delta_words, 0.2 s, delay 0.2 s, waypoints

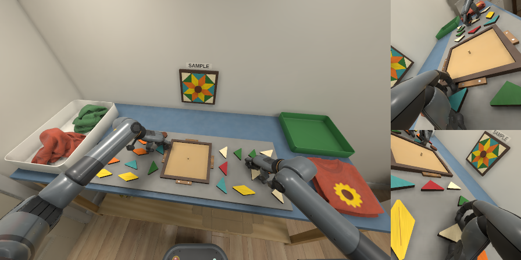R 273 614 307, -1 100 -1, -39 0 92, 30, tips 17 14 108, 27 78 109, 6 44 75, -13 40 66. L -188 611 436, 0 100 0, -93 0 -37, 30, tips 17 -14 109, 27 -78 110, 6 -44 75, -13 -40 67. Base. Camera 631, 0 73 68, 100 0 0

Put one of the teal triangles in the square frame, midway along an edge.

R down 2 tipaway 0 close 1t500500500i500500500m500500499r500500499 L right 0 tipaway 0 close 1t500500500i500499499r500500500 B500500500
